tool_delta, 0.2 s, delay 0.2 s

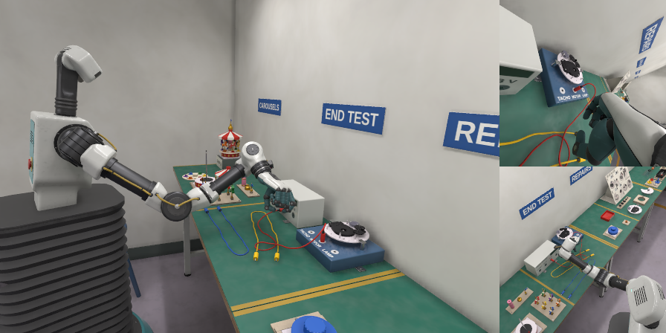R 103 380 879, -3 95 -31, 85 -14 -51, 12, tips 17 28 106, 17 66 107, 7 43 74, -10 40 66, -22 39 59. Base. Camera 1281, 1 25 97, 100 -3 0

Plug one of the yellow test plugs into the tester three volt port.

R463520531496476474501t500500501i500500500m500500500r500500500l500500500
